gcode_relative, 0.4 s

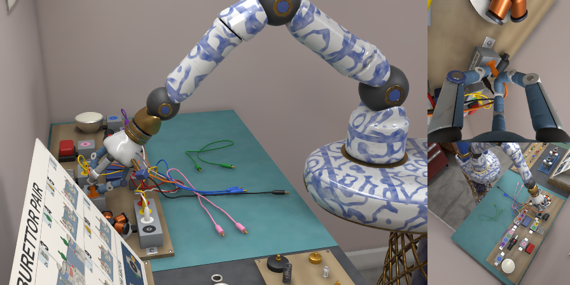R 727 129 898, 66 10 -75, 72 20 66, 11, tips 0 -25 147, 5 3 139, -7 4 140. Base. Camera 407 1186 1476, 4 -91 -41, -100 -4 1

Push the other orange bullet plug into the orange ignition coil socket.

G91 G1 X-3.5 Y-0.9 Z10.4 A0.0 B0.0 C0.0 S20.0
M100 (thumb) 0.0 0.5 0.1
M100 (index) -0.2 0.0 -0.9
M100 (middle) 0.0 0.2 -0.2
